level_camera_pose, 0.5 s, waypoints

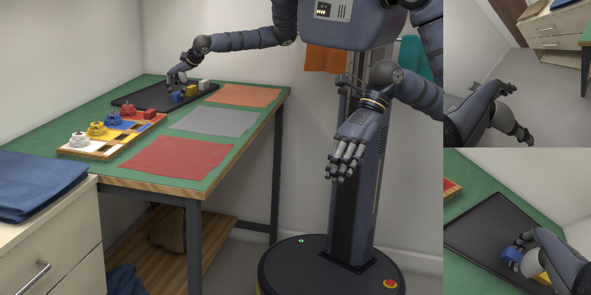R -167 561 1913, 0 100 0, -88 0 48, 19, tips 15 29 124, 25 63 125, 7 63 125, -10 40 59, -21 40 53. L 280 483 1062, 0 100 0, 71 0 70, 96, tips 15 12 123, 21 -106 124, 4 -106 125, -13 -107 122, -28 -104 102. Base. Camera 596, 0 38 93, 100 0 0
R458640728500600500412500548019t500500500i500500500m500500500r500500500l500500500 L570621515500600500571500570096t500500500i500500500m500500500r500500500l500500500 B500500500

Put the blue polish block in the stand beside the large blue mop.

R457627726500600500412500548004t502520493i498489497m499489495r499501498l500501499
